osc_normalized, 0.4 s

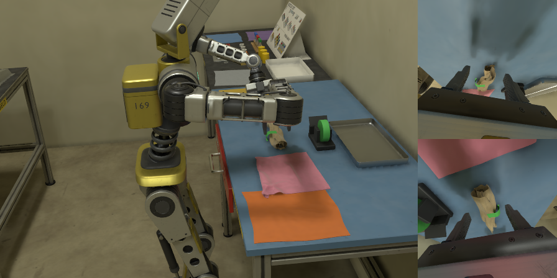R 392 99 953, 7 40 -91, -100 1 -7, 77. L 386 311 937, 12 -52 -84, 99 0 14, 75. Base. Camera 67 -1479 1713, 4 90 -44, 100 -7 -6

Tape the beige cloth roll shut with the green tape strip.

[0.002, 0.029, -0.011, -0.024, 0.013, 0.000, -0.40, 0.000, 0.000, 0.000, 0.000, 0.000, 0.000, -0.40, 0.000, 0.000, 0.000]
